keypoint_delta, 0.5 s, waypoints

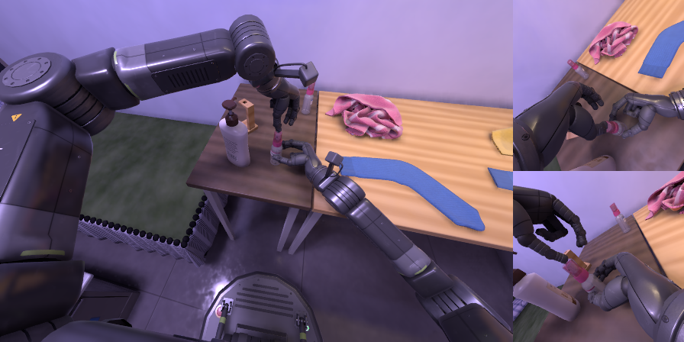R 60 408 367, -88 26 39, 40 -1 92, 29, tips 16 23 124, 23 66 126, 7 66 125, -10 43 56, -22 42 51. L 69 318 388, 2 99 -11, -62 -7 -78, 32, tips 13 -23 124, 24 -70 125, 6 -70 125, -10 -40 66, -21 -39 60. Base. Camera 460, -2 81 58, 100 3 0

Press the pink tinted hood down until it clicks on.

R500502501506500514494500486t501531489i498479492m499487495r500500500l501500500 L498501499504501505498500498t504499501i500500500m500501500r500500500l501500499 B500500500
